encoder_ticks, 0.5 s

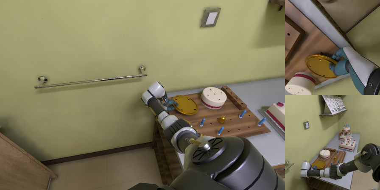R joints 26 28 52 -8 -86 -80, 363 -618 47, -36 -87 -34, 14 31 -94, 0, tips 17 43 121, 23 59 125, 6 58 124, -10 42 56, -22 42 51. Torso joints 451. Base. Head -41 44. Camera 53 -58 717, 54 -47 -70, -66 -76 0
2341,2364,2640,1958,1071,1135,0,17,43,121,23,59,125,6,58,124,-10,42,56,-22,42,51,451,0,0,2048,1582,2548

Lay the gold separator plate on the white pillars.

2357,2308,2600,1743,1050,1182,0,18,63,112,21,48,121,6,49,120,-10,43,56,-21,41,52,451,0,0,2048,1583,2547
